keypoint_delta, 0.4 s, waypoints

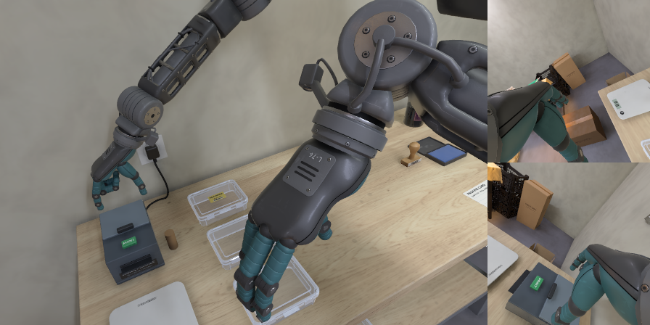R -333 460 560, 1 100 0, -90 1 -43, 58, tips 15 -3 125, 15 97 125, 6 44 74, -10 40 66. L 22 284 221, 0 100 0, 79 0 62, 96, tips 15 12 123, 21 -106 124, 4 -106 125, -13 -107 122. Base. Camera 1502, -5 57 82, 100 10 0

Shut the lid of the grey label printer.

R543454521497500498506501502t500500500i500499500m500500500r500500500 L500500500500500500500500500 B500500500
